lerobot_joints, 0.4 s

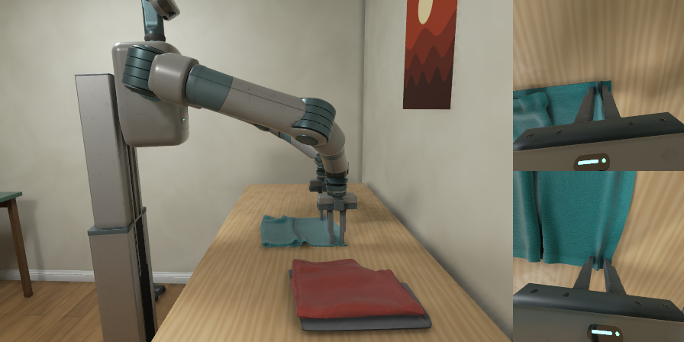R joints 72 13 -111 73 -101 61 -17, 625 -54 816, 0 0 -100, 99 -13 0, 25. L joints 70 27 -104 71 79 -62 -47, 660 198 816, 0 0 -100, 99 -13 0, 18. Torso joints 867. Base. Camera 264 -1111 1276, 8 98 -18, 99 -9 -4
{"right_j1.pos": 72.5, "right_j2.pos": 13.3, "right_j3.pos": -111.4, "right_j4.pos": 73.0, "right_j5.pos": -100.8, "right_j6.pos": 61.0, "right_j7.pos": -17.0, "right_grip.pos": 20, "left_j1.pos": 69.8, "left_j2.pos": 26.6, "left_j3.pos": -104.4, "left_j4.pos": 71.4, "left_j5.pos": 78.7, "left_j6.pos": -62.2, "left_j7.pos": -47.5, "left_grip.pos": 14, "t1.pos": 867.4, "forward.pos": 0.0, "left.pos": 0.0, "turn_left.pos": 0.0}

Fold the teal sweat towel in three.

{"right_j1.pos": 72.1, "right_j2.pos": 13.2, "right_j3.pos": -111.5, "right_j4.pos": 72.6, "right_j5.pos": -100.9, "right_j6.pos": 60.7, "right_j7.pos": -17.2, "right_grip.pos": 6, "left_j1.pos": 69.4, "left_j2.pos": 26.6, "left_j3.pos": -104.3, "left_j4.pos": 70.9, "left_j5.pos": 78.7, "left_j6.pos": -61.8, "left_j7.pos": -47.9, "left_grip.pos": 4, "t1.pos": 867.0, "forward.pos": 0.0, "left.pos": -0.1, "turn_left.pos": 0.0}
